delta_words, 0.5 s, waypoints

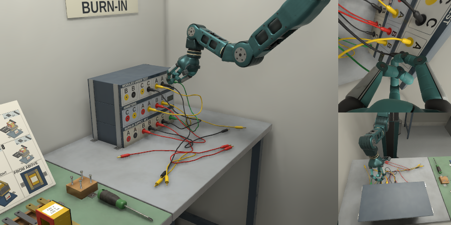R 6 371 1425, -62 73 28, -54 -66 52, 11, tips 0 30 106, 6 3 147, -5 3 147. Base. Camera 1441, 0 34 94, 100 1 0

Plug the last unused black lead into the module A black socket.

R left 1 down 1 away 1 open 8t500500500i484491488m516491488 B500500500
